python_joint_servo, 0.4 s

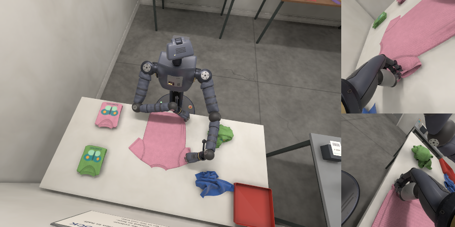R joints 54 13 -77 117 56 -71 6, 310 127 15, 0 1 -100, 0 100 1, 0, tips 17 50 119, 22 60 125, 4 55 123, -12 54 122, -28 56 109. L joints 60 26 -36 51 81 -86 -70, 651 218 15, 0 -3 -100, -18 98 -3, 0, tips 16 -51 119, 25 -57 125, 4 -55 123, -12 -54 122, -28 -56 109. Torso joints 587. Base. Camera 881 98 1298, -41 -7 -91, -18 98 1
right.servo_j([0.948, 0.219, -1.343, 2.048, 0.979, -1.236, 0.098])
right.gripper.move(0.000)
right.move_thumb(0.017, 0.050, 0.119)
right.move_index(0.022, 0.060, 0.125)
right.move_middle(0.004, 0.055, 0.123)
right.move_ring(-0.012, 0.054, 0.122)
right.move_little(-0.028, 0.056, 0.109)
left.servo_j([1.047, 0.454, -0.632, 0.895, 1.409, -1.503, -1.214])
left.gripper.move(0.000)
left.move_thumb(0.016, -0.051, 0.119)
left.move_index(0.025, -0.057, 0.125)
left.move_middle(0.004, -0.055, 0.123)
left.move_ring(-0.012, -0.054, 0.122)
left.move_little(-0.028, -0.056, 0.109)
torso.move(0.587)
base.move(0.000, 0.000, 0.000)

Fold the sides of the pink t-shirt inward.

right.servo_j([0.947, 0.220, -1.343, 2.047, 0.980, -1.235, 0.096])
right.move_thumb(0.021, 0.076, 0.103)
right.move_index(0.019, 0.034, 0.114)
right.move_middle(0.005, 0.045, 0.119)
right.move_ring(-0.012, 0.051, 0.122)
right.move_little(-0.027, 0.053, 0.109)
left.servo_j([1.047, 0.452, -0.632, 0.891, 1.408, -1.502, -1.217])
left.move_thumb(0.021, -0.077, 0.102)
left.move_index(0.020, -0.034, 0.114)
left.move_middle(0.005, -0.046, 0.120)
left.move_ring(-0.012, -0.051, 0.122)
left.move_little(-0.028, -0.054, 0.109)
